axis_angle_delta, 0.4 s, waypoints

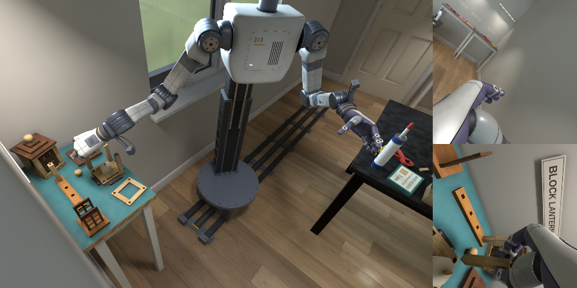R 282 -724 127, -46 -45 -76, 64 -76 6, 12, tips 15 33 124, 24 60 125, 6 60 126, -10 41 57, -21 40 51. L 528 207 319, 69 -71 -13, -72 -69 -1, 96, tips 15 12 123, 21 -106 124, 4 -106 125, -13 -107 122, -28 -104 102. Base. Camera 971 -423 815, -68 21 -70, 22 97 8

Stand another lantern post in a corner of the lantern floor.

right position: -0.2 0.4 -0.7; rotation: 0.62 0.66 -0.42 0.3; gripper: 0.0; thumb: 0.1 1.2 -0.4; index: -0.1 -0.6 -0.2; middle: 0.0 -0.6 -0.2; ring: 0.0 0.2 -0.1; little: 0.0 0.1 -0.1
left position: 0.0 0.0 0.0
base: 0.0 0.0 0.0
